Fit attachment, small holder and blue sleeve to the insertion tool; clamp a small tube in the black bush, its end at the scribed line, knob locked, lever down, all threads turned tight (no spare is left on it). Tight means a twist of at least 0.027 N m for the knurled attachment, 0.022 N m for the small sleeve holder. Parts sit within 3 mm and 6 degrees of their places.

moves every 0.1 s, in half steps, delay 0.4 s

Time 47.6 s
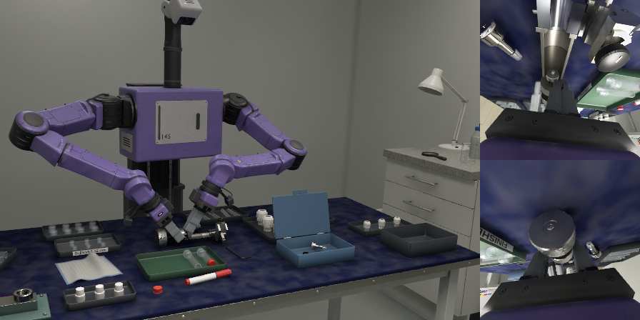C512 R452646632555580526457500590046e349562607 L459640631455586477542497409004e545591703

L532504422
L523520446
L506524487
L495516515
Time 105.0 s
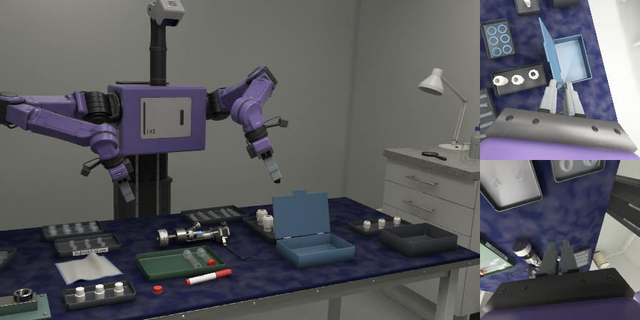C512 R412620644529591531458483589012e317551646 L527595627546589502503500400017e515527706

R513502503497494500500
R530504505496486499508
R556508506493472499500
R577512508490462499500
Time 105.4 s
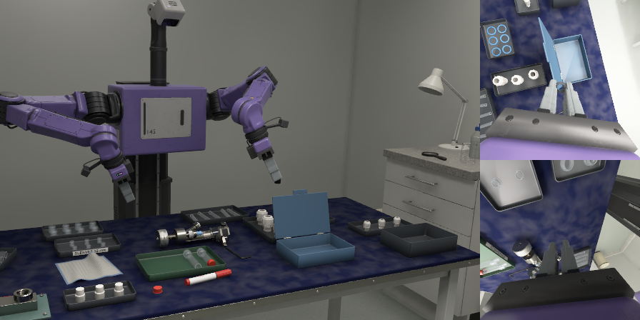C512 R412620643528591531458483589012e317551646 L527595627545589502504500400017e515527707

R588514517487456500500
R589514529486452498500
R580514545484452497500e617470450
R571514558484450497500e613480460
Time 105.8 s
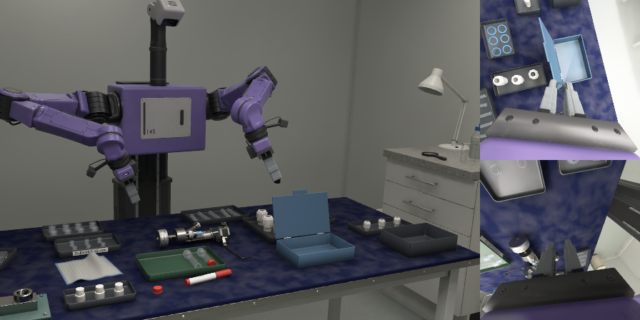C512 R419621644525592531448485584020e326545639 L527595627546589502504500400017e515527707

R563514568484450497500e607486468
R561516573484450497500
R559516572484450497500
R559516572486450498500
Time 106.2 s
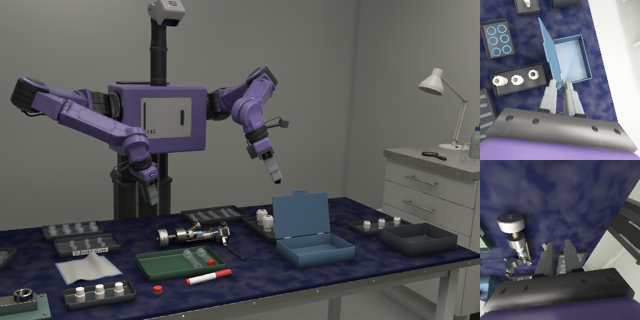C512 R432624650517594529428492568020e346538629 L527595627545589502504500400017e515527707

R562514569486450498500
R565512566486450498500e615498501
R567510560486452498500
R572508554484452497500
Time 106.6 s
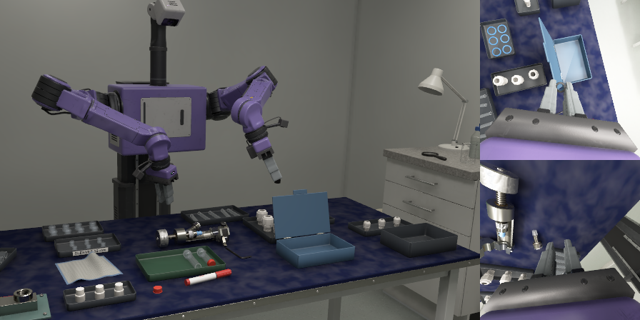C512 R442626661510596525411498546020e364536626 L527595627545589502504500400017e515527706

R573508553487452497500
R575508551487450497500
R575508551486450498500e603516533
R576510550486450498500
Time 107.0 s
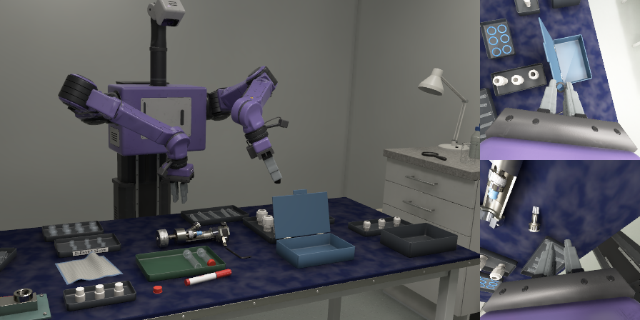C512 R452628671505598519402501521020e383536627 L527595627545589502504500400017e515527707

R576512550484450497500
R576516550484452497500
R575520548484452497500
R573522547486454498500e581532553
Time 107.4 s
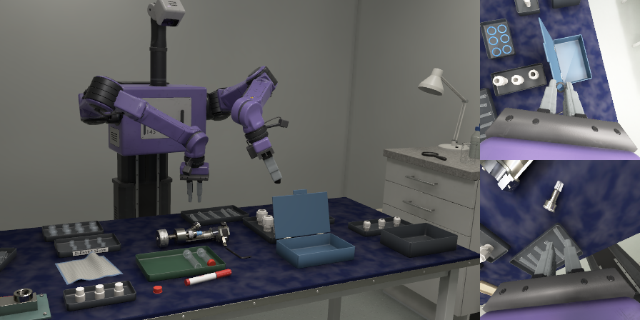C512 R464629679501599512400502493020e400537632 L527595627545589502504500400017e515527707

R561520539489460498500
R548516530491470498500
R527510518494482498500
R513504509
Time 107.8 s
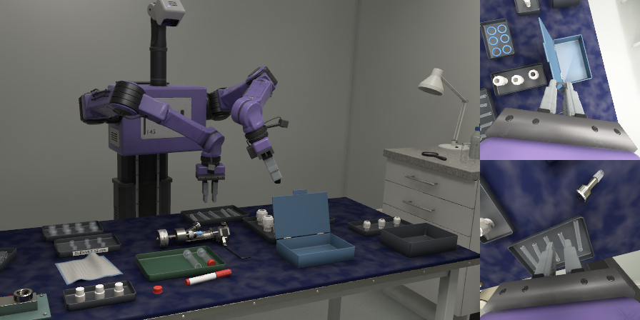C512 R476632687500600504406501466020e415541640 L527595627545589502504500400017e515527707

hold
hold
hold
R500518500
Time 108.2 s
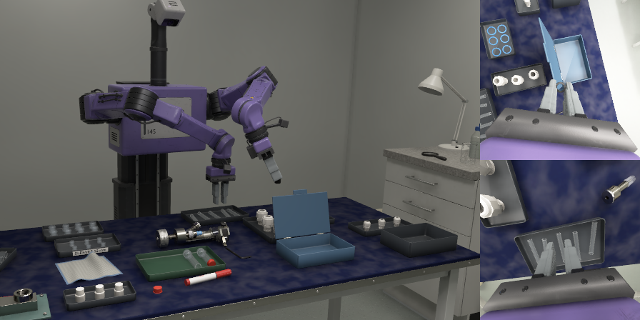C512 R482634691500600500411500454020e421544645 L527595627545589502504500400017e515527707

R500538500
R500560500502498501500
R500568500e507544504
R500564500e507544504
R500554500e504540501
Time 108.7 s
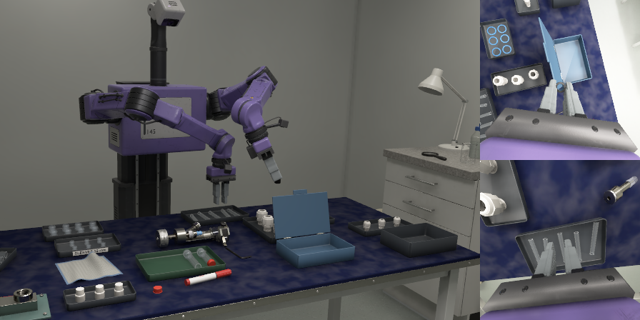C512 R482635691500600500411500454020e422545645 L527595627545589502504500400017e515527707

R500538500e503526503
R499526502
R499514502
hold
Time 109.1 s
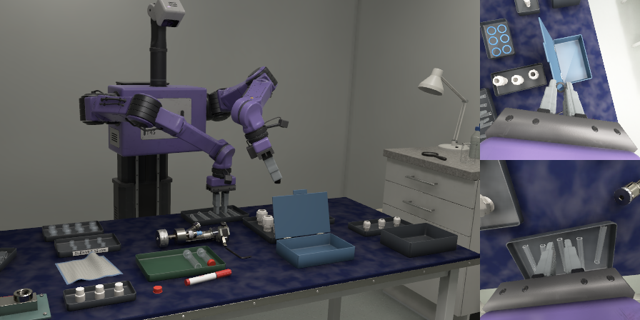C512 R482646691500600500412500453020e423552646 L527595627545589502503500400017e515527707

hold
R500500500500500500480
hold
hold
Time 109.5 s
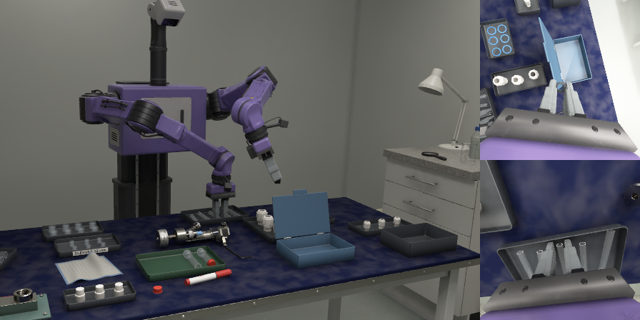C512 R482650691500600500412500453020e424554647 L527595627545589502504500400017e515527707

hold
hold
hold
R500486500 L495504503498498506500
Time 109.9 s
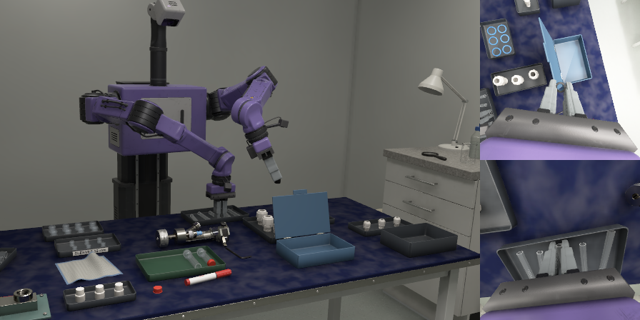C512 R482650691500600500412500453011e424554647 L527595627545589502504500400017e515527707

R500470500 L492510506497496513500
R500446497500502500500 L482518511492494525500
R498430496500506500500 L477526517490490536500
R497430485500516500500 L470530519486490544500
R495440475500528500500e476458482 L470530519486488546500
R492456464500538500500 L470530519486488546500
